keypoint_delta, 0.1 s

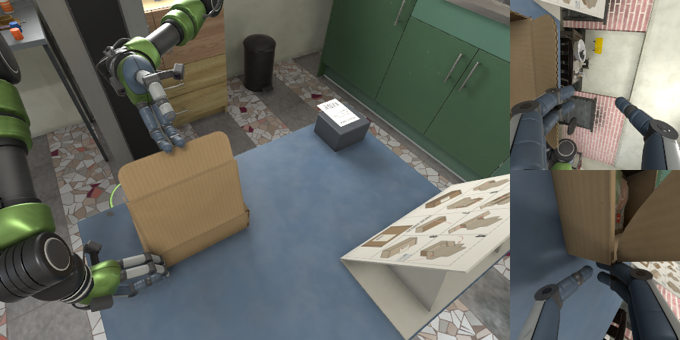R -176 593 218, 69 61 39, 51 -79 34, 4, tips 0 -11 145, 12 10 146, -12 10 146. L -123 310 341, 56 21 -80, 12 -98 -17, 58, tips 0 38 146, 12 -37 147, -12 -36 147. Base. Camera 640, 2 77 64, 100 -3 0

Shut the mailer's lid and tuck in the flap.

R500501499498503499503496502t500499500i500501500m500500500 L502507498501486498498511502t500500500i500491500m500483500
